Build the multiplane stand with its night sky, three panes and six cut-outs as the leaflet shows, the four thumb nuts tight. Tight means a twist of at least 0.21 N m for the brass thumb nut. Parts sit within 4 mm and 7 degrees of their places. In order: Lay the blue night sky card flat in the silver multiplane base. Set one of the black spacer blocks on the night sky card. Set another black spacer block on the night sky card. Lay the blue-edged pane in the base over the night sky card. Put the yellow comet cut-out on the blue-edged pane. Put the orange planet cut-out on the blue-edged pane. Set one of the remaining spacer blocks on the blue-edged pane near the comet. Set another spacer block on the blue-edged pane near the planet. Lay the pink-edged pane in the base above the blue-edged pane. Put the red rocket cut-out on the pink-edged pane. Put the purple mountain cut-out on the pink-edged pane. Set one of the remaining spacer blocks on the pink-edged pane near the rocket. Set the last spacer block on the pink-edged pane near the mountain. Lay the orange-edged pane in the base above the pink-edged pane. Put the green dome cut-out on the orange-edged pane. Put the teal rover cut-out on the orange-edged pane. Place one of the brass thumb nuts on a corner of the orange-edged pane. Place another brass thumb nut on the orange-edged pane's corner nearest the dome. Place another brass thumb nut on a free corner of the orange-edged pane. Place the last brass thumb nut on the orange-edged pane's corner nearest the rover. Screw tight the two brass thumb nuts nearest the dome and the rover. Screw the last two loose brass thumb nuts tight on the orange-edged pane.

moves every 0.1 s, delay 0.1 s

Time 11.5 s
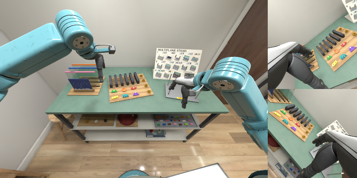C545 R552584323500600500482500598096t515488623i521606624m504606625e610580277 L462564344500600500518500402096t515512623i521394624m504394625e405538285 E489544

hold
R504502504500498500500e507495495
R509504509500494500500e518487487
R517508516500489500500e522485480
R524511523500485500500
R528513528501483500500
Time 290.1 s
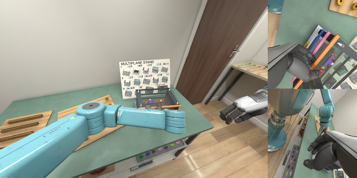C540 R597582299500600500400500505026t516526625i524567626m506568626e633544233 L534604334513519597504402518020t515471624i523436625m507435625e463572297 E504539

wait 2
L499500497
L499500490
L498499483e501499500
L497497477
L493489479501497498500
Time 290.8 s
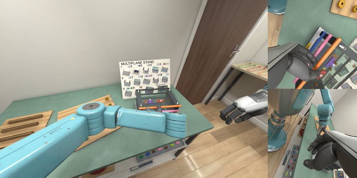C540 R597582299500600500400500505026t516526625i524567626m506568626e633544233 L533604330513519597504402518020t515471624i523436625m507435625e463572297 E504539

L488478488502492495500e498491505
L481472500504487490500e492479512
L475472511506482485500e485475514
L470474517506479483500e482475513
L468474518507478483500e481474512
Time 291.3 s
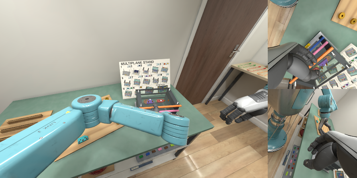C540 R597582299500600500400500505026t516526625i524567626m506568626e633544233 L524592326497512599487402512020t515471624i523436625m507435625e459565301 E504539

L468475517507478483500e480479509
L468476516507479482500e479477508
L468476516507479482500e480473507
L467477516507478483500e480468506
L467479516507478483500e479466504
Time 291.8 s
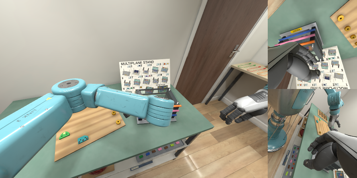C540 R597582299500600500400500505026t516526625i524567626m506568626e633544233 L506579335462507592455412488020t515471624i523436625m507435625e448552307 E504539

L466481516507479483500e478467502
L465483516508479483500e478468500
L464486517508478483500e478471498
L464489517508478483500e479472496
L464491518508478484500e481471494
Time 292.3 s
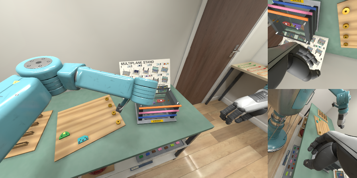C540 R597582299500600500400500505026t516526625i524567626m506568626e633544233 L486569344431513571441433455020t515471624i523436625m507435625e436534307 E504539

L463493519508478484500e481474493
L463496519509478484500e479489495
L462500519509478484500e479502497
L462502520509478485500
L463503519509478485500
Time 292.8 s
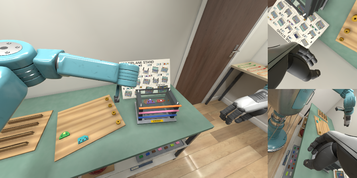C540 R597582299500600500400500505026t516526625i524567626m506568626e633544233 L465567353414529542450460424020t515471624i523436625m507435625e425526305 E504539

L464504518510478485500
L465505516510478485500
L467505513509479485500
L470506510510479485500
L472506508510479485500
